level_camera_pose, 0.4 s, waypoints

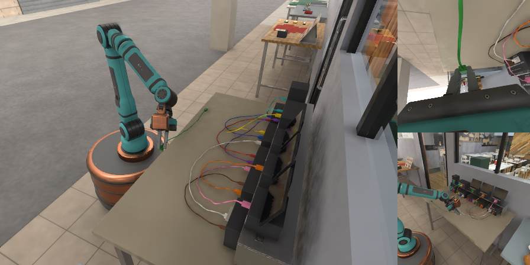R -151 666 795, -5 68 -73, 100 1 -6, 15. Camera 783, 1 60 80, 100 -1 0
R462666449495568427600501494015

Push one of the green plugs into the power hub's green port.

R490659443531568434591500542000
